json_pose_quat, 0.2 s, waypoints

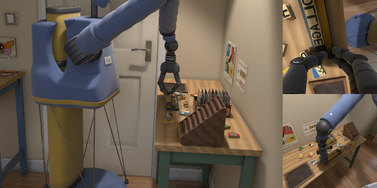R 485 69 865, 0 0 -100, -100 6 0, 12, tips 0 -18 175, 15 16 177, -15 16 177. Base. Camera 824 -1874 1414, -24 93 -28, 97 26 3
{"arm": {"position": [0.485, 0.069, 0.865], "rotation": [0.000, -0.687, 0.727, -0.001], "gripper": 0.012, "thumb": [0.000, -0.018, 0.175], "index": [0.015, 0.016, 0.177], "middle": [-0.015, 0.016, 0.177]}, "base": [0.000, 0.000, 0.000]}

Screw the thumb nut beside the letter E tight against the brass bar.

{"arm": {"position": [0.485, 0.068, 0.866], "rotation": [0.000, -0.576, 0.818, -0.001], "gripper": 0.000, "thumb": [0.000, 0.010, 0.161], "index": [0.015, -0.006, 0.168], "middle": [-0.015, -0.006, 0.167]}, "base": [0.000, 0.000, -0.001]}
